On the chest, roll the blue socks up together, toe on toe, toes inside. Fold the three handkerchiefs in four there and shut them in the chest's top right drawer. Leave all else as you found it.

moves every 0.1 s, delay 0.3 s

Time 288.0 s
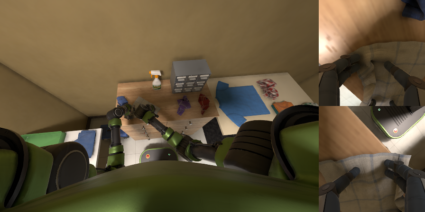C563 R482708333500600500442499418050t500466645i512533647m488534647e538652263 L442707339508598516546483587049t500534646i512468646m488469647e446653230

Li500495501m500493501
Lm500493501
hold
Rm500501500 L497503497m500493501
L495502497m500493501
L492502497i500495501m500493501
Rm500500501 L491502497
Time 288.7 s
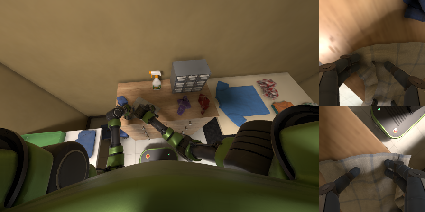C563 R482708333499600500442499418050t500466645i512533647m488533647e538652263 L441707338508599515546483587049t500534646i512468647m488467646e446653229

Rm500500501 L490502497
L489502497
Rm500501500 L489502497
Rm500501500 L489502498m500496501
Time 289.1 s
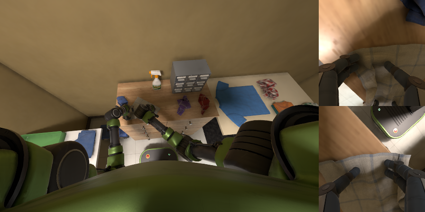C563 R482708333499600500442499418050t500466645i512533647m488533647e538652263 L439707337508599515546483587051t500534646i512467647m488465647e446653230

Ri500499500m500500499 L490502498m500497501
Ri500499500 L491502498i500497500
Ri500500501 Lm500498501
Ri500500501
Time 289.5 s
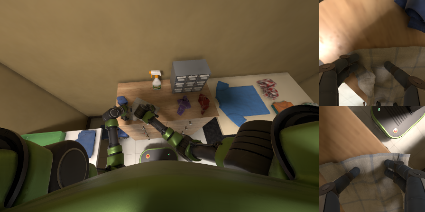C563 R482708333499600500442499418050t500466645i512533647m488533647e538652263 L435706337508599515546483587052t500534646i512466647m488465647e447653230

Li500498500m500498501
Rm500500501
Ri500501500 Li500499501m500498501
Ri500500499
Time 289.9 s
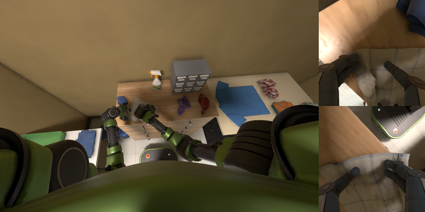C563 R482708333500600500442499418050t500466645i512533647m488533647e538652263 L434706337508599515546483587051t500534646i512465647m488466647e447653231

Li500500501
L500498499m500499500
Ri500500501 L500491500
Ri500500501 L501485502i500500499
L502481503500501501500i500501499m500501500
L504481506498502502500
L506483509496503503500i500501500
L510485514494503503500
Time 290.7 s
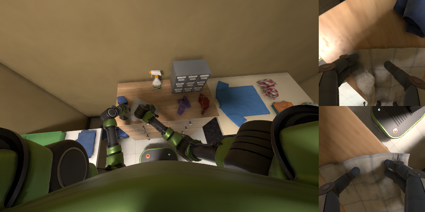C563 R482708332500600500442499418050t500466645i512533647m488533647e538652263 L434705337508598515546483587052t500534646i512466647m488465647e447653230

L513487518494503503500
L517489521493504503500
Ri500501500 L519491523494504504500
L521492525494504504500
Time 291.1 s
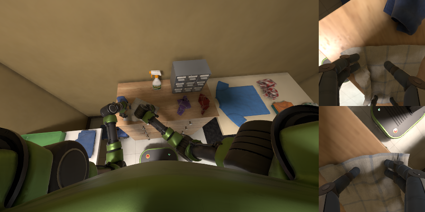C563 R482708333500600500442499418050t500466645i512533647m488533647e538652263 L436699340505599511549488586050t500534646i512467647m488466647e446654234

L522494526495503503500
L519496522495502502500
L513498514
hold
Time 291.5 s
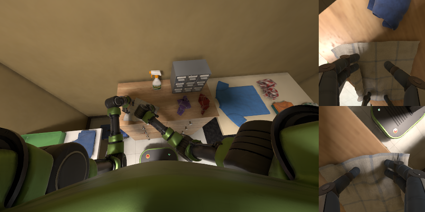C563 R482708332500600500442499418050t500466645i512533647m488533647e538652262 L440696346502600505552495585050t500534646i512467647m488466647e443654244

hold
Rm500499499
hold
hold
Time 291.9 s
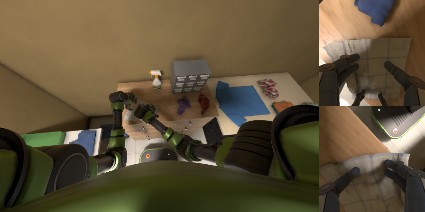C563 R482708332500600499442499418050t500466645i512533647m488533647e538652262 L445696352500600500554500584050t500534646i512467647m488466647e443653251

hold
Rm500501501 L499505498500499500500
Rt500499501 L498510497500497500500
L497516496500494500500
L496518495501493500500
L496520494500492501500
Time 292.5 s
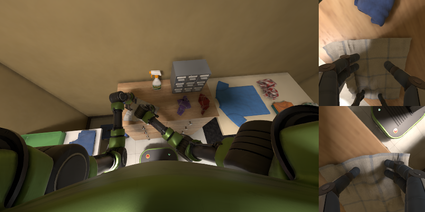C563 R482708332500600500442500418050t500466645i512533646m488533646e538652262 L445696352500600500554499584050t500534646i512467647m488466647e443653251

L496519495500492501500
Rt500499500 L496519495500492500500
L497517495500493500500
L498512496
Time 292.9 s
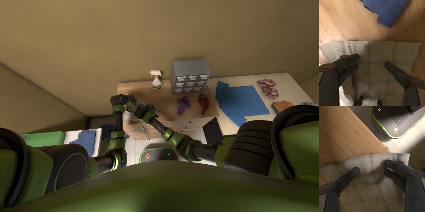C563 R482708332500600500442500418050t500466646i512533646m488533647e538652262 L444702350500600500547500588050t500534646i512467647m488466647e443654249

hold
hold
hold
Ri500500501
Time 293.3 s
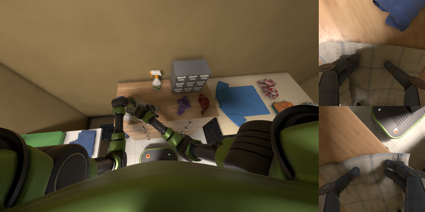C563 R482708332500600500442500418050t500466646i512533646m488533647e538652262 L443707349500600500541500591050t500534646i512467647m488466647e443654247

hold
Rt500498500
L500501499
R501502499t500499500 L500502499
L500503499
L501503499m500501500
L501504500
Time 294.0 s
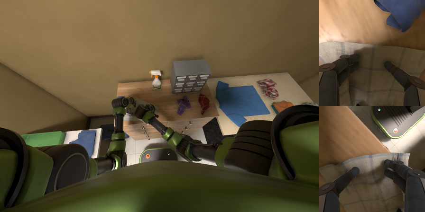C563 R482708332500600500442500418051t500465646i512533647m488533647e538652262 L442708349500600500541500591050t500534646i512467647m488466647e443654247

R501503500 L501503500m500501500
Rt500501500i500501500
L500502499
R501502499
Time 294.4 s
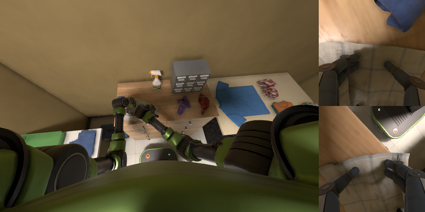C563 R482708333500600500442500418051t500465646i512533647m488533647e538652263 L442708350500600500540500591050t500534646i512467646m488466647e443654247

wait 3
Rt500505500i500495500m500495500 L501502499501500500500t500495500i500505500m500505500
hold
Rt500505500i500495500m500495500 Lt500495500m500505500
Rt500505500i500495500m500495500 Lt500495500i500505500m500505500
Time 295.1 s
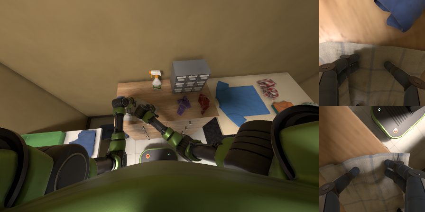C563 R482708333500600500442500418051t500466646i512533647m488533647e538652263 L442708349500600500541500591050t500534645i512467646m488467647e443654247

R501503499t500505500i500495500m500495500 Lt500495500i500505500m500505500
Rt500505500i500495500m500495500 Lt500495500
R501502499t500505500i500495500m500495500 Lt500495500i500504500m500505500
Rt500505500i500495500m500495500 Lt500495500i500504500
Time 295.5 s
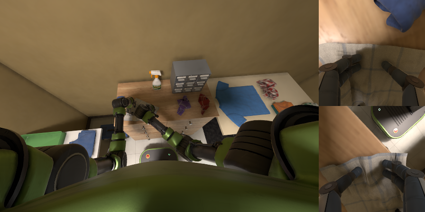C563 R482708333500600500442500418040t500471646i512528647m488528647e538652263 L442708350500600501540499591039t500528646i512472646m488471646e443654247

Rt500505500i500495500m500495500 Lt500495500i500504500m500504500
Rt500505500i500495500m500495500 Lt500495500i500504500m500504500
Rt500505500i500495500m500495500 Lt500495500i500504500m500504500
R501503499t500505500i500496500m500495500 Lt500495500i500504500m500504500
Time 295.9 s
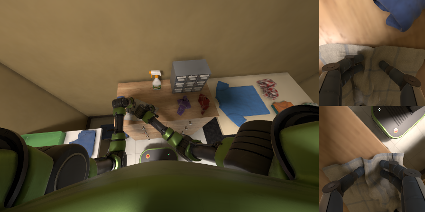C563 R482708333500600500442500418029t500477645i512523646m488523646e538652263 L442708350500600501540499591029t500522645i512476646m488476646e443654247

Rt500504500i500496500m500495500 Lt500495500i500504500m500504500
R501502499t500504500i500496500m500495500 Lt500495500i500504500m500504500
Rt500504500i500496500m500496500 L500503499t500495500i500504500m500504500
Rt500504500i500496500m500496500 Lt500496500i500504500m500504500
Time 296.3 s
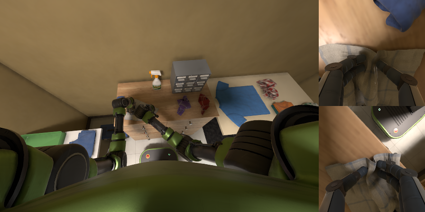C563 R482708333500600500442500418019t500482645i512518646m488518646e538652263 L442708350500600501540499591020t500517645i512480646m488480646e443654247

Rt500504500i500496500m500496500 Lt500496500i500504500m500504500
R501503499t500504500i500496500m500496500 L500502498t500496501i500504501m500504501
Rt500504500i500496500m500496500 Lt500496501i500504501m500504501
Rt500504500i500496500m500496500 Lt500496500i500504500m500504500
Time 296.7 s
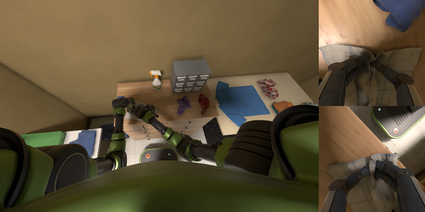C563 R482708333500600500442500418008t500487645i512513646m488513646e538652263 L442708350500600501540499591009t500511645i512485646m488485646e443654247

R500502499i500496500m500496500 Lt500494500i500506500m500505500
Ri500496500m500495500 Lt500499500i500506500m500506500
Rt500499500i500495500m500495500 Li500506500
R501503499i500495500m500494500 Lt500500499i500507499m500501499
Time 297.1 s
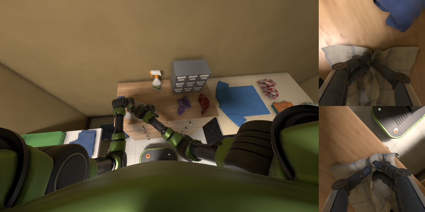C563 R482708333500600500442500418001t500491645i512509646m488510647e538652263 L442708350500600501540499591002t500508646i512489647m488488647e443654247

Ri500494500m500499500 Li500507499
Ri500494500 L501503499t500497499i500503499m500503499
R502502500t500505498i500496498m500495498 L501502499t500489495i500508496m500509497
Rt500513494i500491495m500489495 Lt500482491i500513493m500515494
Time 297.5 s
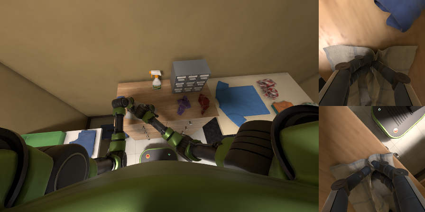C563 R482708333500600500442500418000t500489646i512506647m488507647e538652263 L442708350500600501540499591000t500509646i512493648m488490647e443654247

Rt500520490i500486492m500483492 Lt500477487i500518491m500518492
R501502499t500521489i500484491m500483492
R501502498 L501502499
Ri500484492
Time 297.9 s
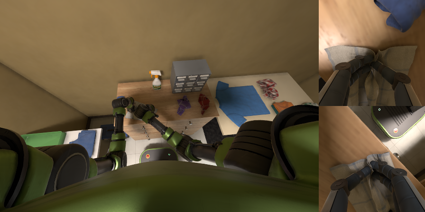C563 R482708333500600500442500418000t500490645i512504647m488504646e538652263 L442708349500600501540499591000t500507645i512493647m488491647e443654247

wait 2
R501499499 L500499499
R502496500 L500496500
R502493500500499500500 L501493500499500500500
R502490501 L501490501
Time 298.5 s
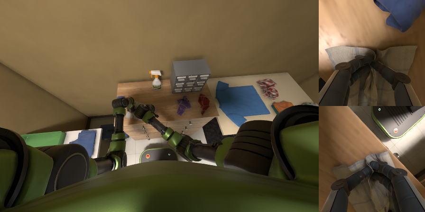C563 R482708333500600500442500418000t500491644i512504646m488503646e538652263 L442708350500600501540499591000t500507645i512494647m488492647e443654247

R502488501 L501488501
R502488501500499500500 L501487501
R502488501 L501488501
R502490500500499499500 L501489501
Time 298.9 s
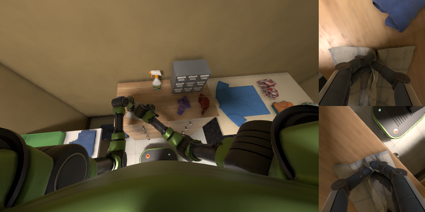C563 R482706333500600500443500418000t500491644i512504646m488503646e538652262 L443706349500600500540500591000t500506645i512494647m488493646e443654247

R501493500
R501496500
hold
hold
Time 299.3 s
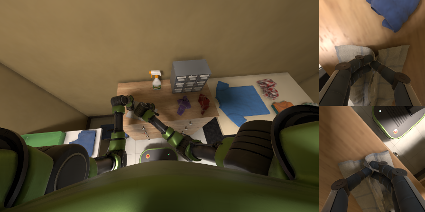C563 R483703333500600500444500417000t500491644i512504646m488503646e538652262 L443703350500600500540500591000t500506645i512494647m488493646e443654248

hold
R503494502502499500500 L502494503501500499500
R505489506504498499500 L504489506503499498500
R508484509506498498500 L506484509505499498500
R509482511507497497500 L508482510507498497500
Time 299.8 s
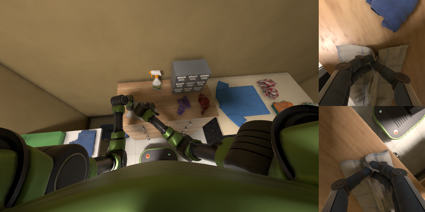C563 R483702333501600500444500417000t500491644i512504646m488503646e538651263 L443702350500600500540500591000t500506645i512494647m488493646e443654248

R510482512507497497500 L508481511507498497500
R511482513508497497500 L509481512508498497500
R512482514508497497500 L509481513508498497500
R512481515508497497500 L510482514508498497500
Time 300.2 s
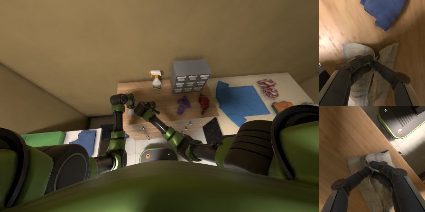C563 R485698336502600505446505416000t500491644i512504646m488503646e539652262 L444698353502600504539495592000t500506645i512494647m488493646e443654249

R513482516508497496500 L511482515508498497500
R514483516508497496500 L512482515509498497500
R514484517509497496500 L512483515509498497500
R515485517510497496500 L512484515510498496500
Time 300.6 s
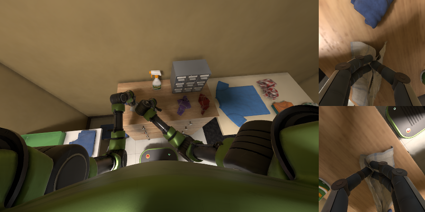C563 R488692342506599514449515415000t500491644i512504646m488503646e540652262 L447692358506599514537485592000t500506645i512494647m488493646e443654249

R515486517511497496500 L513486516510498496500
R516486518511497496500 L514487516511498496500
R516487518511497496500 L514488516511498497500
R516488518511497496500 L514488516511498497500
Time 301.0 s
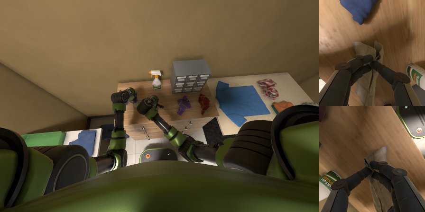C563 R493687347509597524453525415000t500491644i512504646m488503646e541652261 L451687363509597523534475591000t500506645i512494647m488493646e443654249

R516490518510497496500 L514489516511499497500
R516491518510497496500 L514490515511499496500
R516492517510497496500 L514491515510499496500
R516492517510498496500m500485492 L514493514510498496500
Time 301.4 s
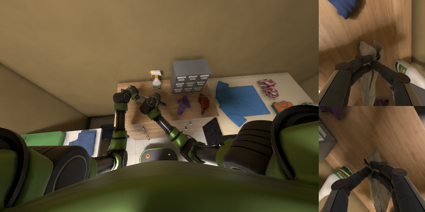C563 R498683354513593535457537418000t500492644i512504646m488503646e543653260 L456683369512593534531464588000t500506645i512494647m488493646e444654249

R515493516509498497500 L514494514509498497500
R513495515508498497500 L512495512508498498500
R510496510506498498500 L508496509506499498500
R506498505 L505497504
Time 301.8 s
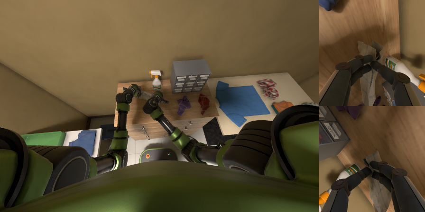C563 R502680360515588545462547421000t500492644i512504646m488503646e545653258 L460680374515588544528453584000t500506645i512494647m488493646e444654249

hold
hold
hold
hold
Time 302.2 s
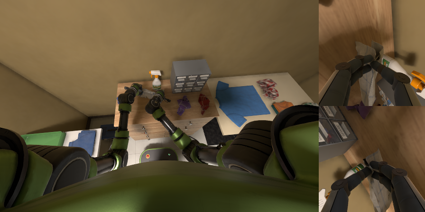C563 R505679363516585550464553423000t500492644i512504646m488503646e546653257 L463679377517585550526447581000t500506645i512494647m488493646e444653249

hold
hold
hold
hold
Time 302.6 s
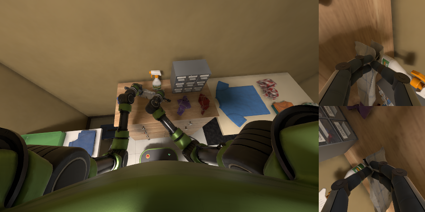C563 R505679363516585551464553423000t500492644i512504646m488503646e547653257 L463679377517585550526447581000t500506645i512494647m488493646e444654249

hold
hold
hold
hold
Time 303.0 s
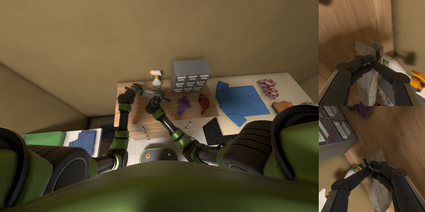C563 R505679363516585551464553423000t500492644i512504646m488503646e546653257 L463679377517585550526447581000t500506645i512494647m488493646e444654249

hold
hold
hold
R497497494496500501500 L497497495496500502500
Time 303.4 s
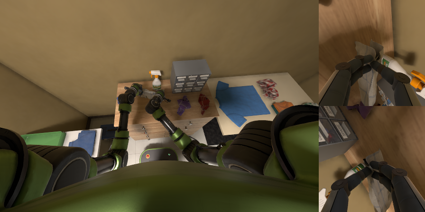C563 R505679363516585551464553423000t500492644i512504646m488503646e546653257 L463679377517585550526447581000t500506645i512494647m488493646e444654249

R494496490493500502500 L494496490493501503500
R491494486489500503500 L491494486489501504500
R490494483488500504500 L490494484488501504500
R490494482487500504500 L490494483487501505500
R490495481486500505500 L490494482486501505500
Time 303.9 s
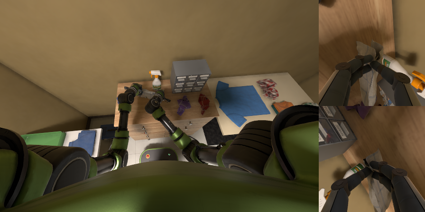C563 R504679362516586548464550422000t500492644i512504646m488503646e546653258 L462679376516587548527450582000t500506645i512494647m488493646e444653250

R490495481485500505500 L490495481486501505500
R490495481485500505500 L489495480485501505500
R490495481485500505500 L490495480485501505500
R490496480485500505500 L489496480484502505500
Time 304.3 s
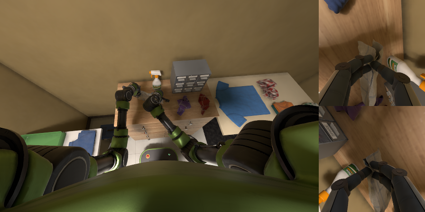C563 R501677357512593536462538416000t500492644i512504646m488503646e544653259 L459677371512593535530463588000t500506645i512494647m488493646e444653252

R490497479484500505500 L490496479484502505500
R490498479483500505500 L490497479484502506500
R490498478483500505500 L491498478484501506500
R490498478483500505500 L491499477483501506500
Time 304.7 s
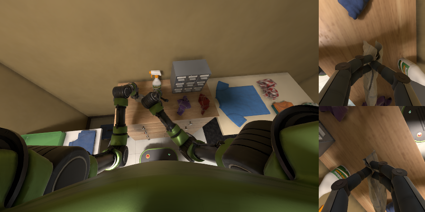C563 R498676352507597523460524411000t500492644i512504646m488503646e542652262 L456676365508597522533477592000t500506645i512494647m488493646e444653255

R490499475483500505500 L491499475483501506500
R490500473483500505500 L490500474482501506500
R490501471482500506500 L490502471482501505500
R490502471482500506500 L489502471482501505500
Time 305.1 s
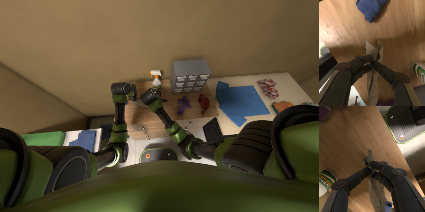C563 R494676344501600503460503409000t500492644i512504646m488503646e540651265 L452676357501600502535497594000t500506645i512494647m488493646e444652259

R491504471482500506500 L490503471482501505500
R491505473482500506500 L491504473482501506500
R493506477482500506500 L493506477481501506500
R495507483482500505500 L495507483482501506500
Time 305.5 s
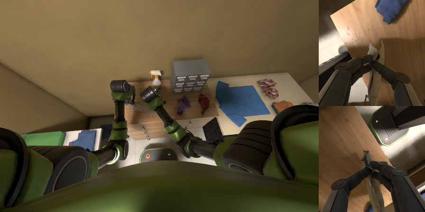C563 R491676336496599486460486409000t500492644i512504646m488503646e538651267 L449676350496599486536515592000t500506645i512494647m488493646e444652262

R498509492484500505500 L498510492484500505500
R501512500486500504500 L500512501486500505500
R504518510489500504500 L504518509488500504500
R507522516490500503500 L506522516490500503500
